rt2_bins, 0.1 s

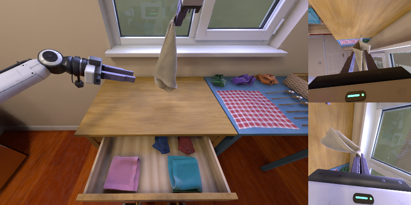R 627 -88 1228, 74 -1 -67, 67 0 74, 3. L 564 100 1040, 27 -89 -37, 96 29 0, 37. Base. Head 0 45. Camera 151 0 1290, 71 0 -71, 0 -100 0

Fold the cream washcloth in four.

0 128 128 128 128 128 128 249 134 120 129 126 128 117 181 128 128 128 128 128
